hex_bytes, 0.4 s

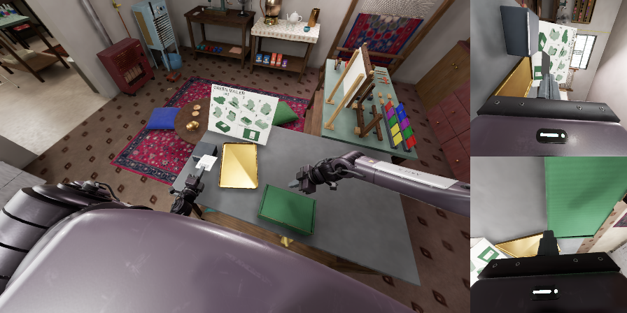R 263 683 297, -40 91 12, -29 0 -96, 0. L -162 677 380, 28 12 95, 3 -99 12, 0. Base. Head 20 56. Camera 1605, 0 83 56, 100 0 0

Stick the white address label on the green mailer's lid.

8048017FE800800800FFF3D28288A671C7E87FDFFF800800800800800
